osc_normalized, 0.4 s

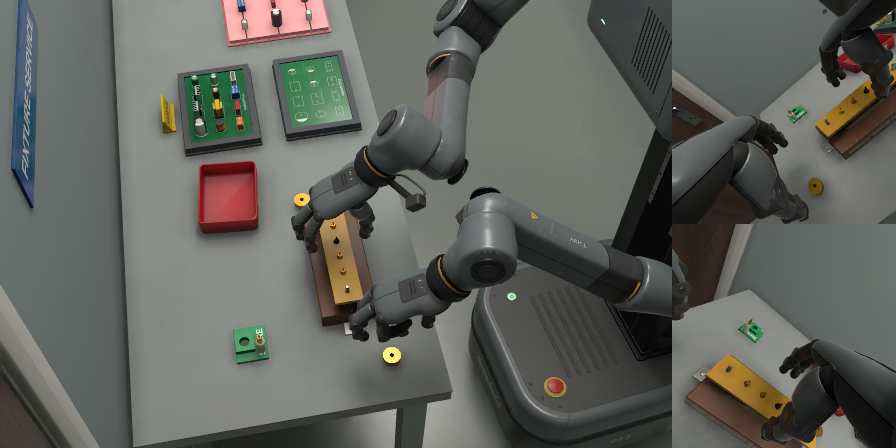R 585 32 100, 0 -1 -100, 99 -10 1, 70, tips 17 5 124, 27 89 125, 6 94 125, -13 40 67. L 551 215 114, 3 -1 -100, -99 17 -3, 76, tips 17 -1 124, 28 -93 125, 6 -95 125, -13 -40 66. Camera 786 832 1265, -14 -57 -81, -96 28 -3

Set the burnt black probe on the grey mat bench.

[0.002, 0.001, -0.138, -0.001, 0.007, 0.000, -0.12, 0.000, 0.027, 0.000, -0.002, -0.035, 0.002, 0.000, -0.051, 0.000, 0.000, 0.000, 0.000, -0.019, 0.006, 0.002, 0.014, 0.015, 0.001, -0.05, 0.002, -0.048, 0.002, -0.007, 0.062, 0.000, 0.000, 0.073, 0.000, 0.000, 0.000, 0.000]
